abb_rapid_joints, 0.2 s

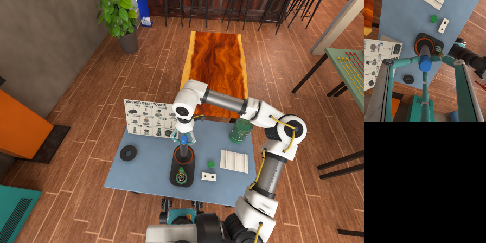R joints 123 29 -94 100 -64 95 86, 437 -20 413, -1 0 -100, -97 26 1, 33, tips 0 -23 199, 20 11 200, -20 12 200. Torso joints 302. Base. Camera 111 -7 1113, 53 -1 -85, -2 -100 0
MoveAbsJ [123.0,29.4,-94.5,99.5,-63.6,95.4,85.6], vmax, fine, tool0;
g_MoveTo 33.0;
Set_thumb [0.0,-22.6,198.8];
Set_index [19.6,11.1,199.8];
Set_middle [-20.5,11.8,199.9];
Set_torso [302.5];
Set_base [0.0,0.0,0.0];

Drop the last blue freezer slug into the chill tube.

MoveAbsJ [123.3,29.3,-94.2,99.1,-63.3,95.9,85.4], vmax, fine, tool0;
g_MoveTo 35.0;
Set_thumb [0.0,-24.6,198.8];
Set_index [20.6,12.1,198.8];
Set_middle [-21.4,12.8,198.9];
Set_base [0.0,-0.2,0.0];
